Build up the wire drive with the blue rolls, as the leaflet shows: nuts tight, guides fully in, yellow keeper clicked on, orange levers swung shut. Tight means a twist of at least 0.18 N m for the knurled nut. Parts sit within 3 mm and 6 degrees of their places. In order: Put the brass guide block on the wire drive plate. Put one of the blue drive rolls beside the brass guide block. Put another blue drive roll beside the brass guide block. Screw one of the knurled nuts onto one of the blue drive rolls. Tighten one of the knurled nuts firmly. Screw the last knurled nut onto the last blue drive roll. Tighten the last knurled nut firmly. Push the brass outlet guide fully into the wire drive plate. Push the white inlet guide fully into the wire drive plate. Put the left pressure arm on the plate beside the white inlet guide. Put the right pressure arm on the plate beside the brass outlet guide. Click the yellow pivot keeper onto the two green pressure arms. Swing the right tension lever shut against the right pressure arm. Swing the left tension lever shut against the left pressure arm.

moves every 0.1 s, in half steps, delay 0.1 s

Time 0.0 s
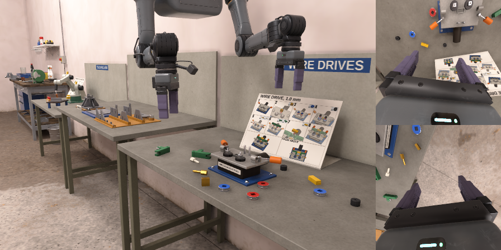C512 R484545492503600497476498403094e457497580 L589528527497600498466501594094e567487615

hold
B500500497
B498499490
B497499480
B495498469
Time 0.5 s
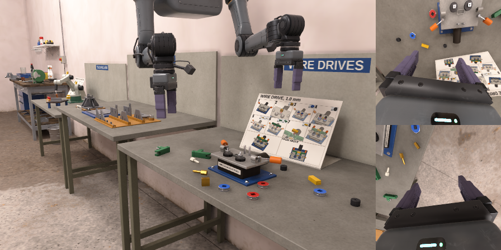C512 R479545493503600497473498404094e455497582 L585528525497600498469501595094e566486613

B494498459
B492497451
B491497443
B490497437
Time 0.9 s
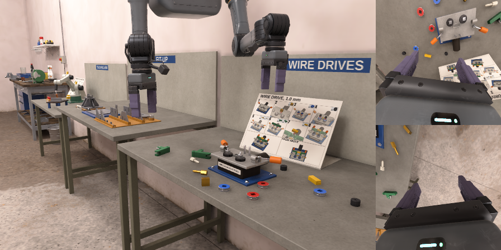C512 R457545500502600497459498409094e446497591 L566528516497600499484501599094e560486606

B489497431
B488496427
B488496424
B488496422
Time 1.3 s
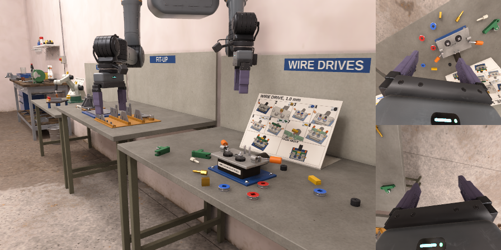C512 R425545516502600496439498420094e435497608 L535528508497600499506501600094e549486596

B488496422
B488496423
B488497426
B489497430
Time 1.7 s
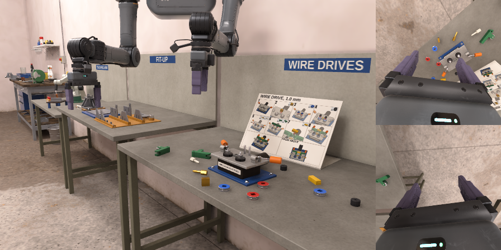C512 R396545541501600496422498437094e428497627 L501528507497600500529501596094e536486589

B490497435
B491497441
B492497448
B493497457
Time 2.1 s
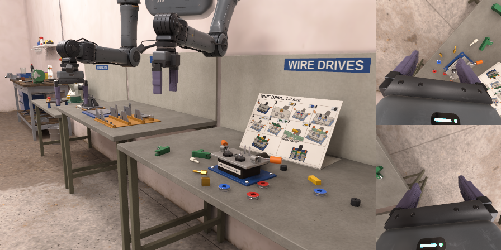C512 R379545565500600496412498453094e426497644 L475528511497600501547501589094e525486586

B495497466
B498498475
B499499485
hold
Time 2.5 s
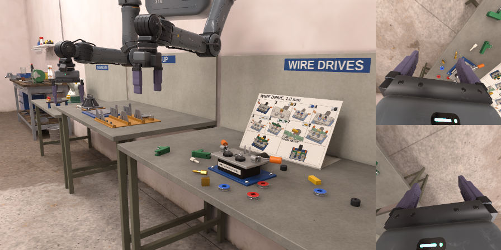C512 R372545575500600496408498460094e425497651 L464528515497600501554501584094e520486585

hold
hold
hold
hold
R500502500 L500502500
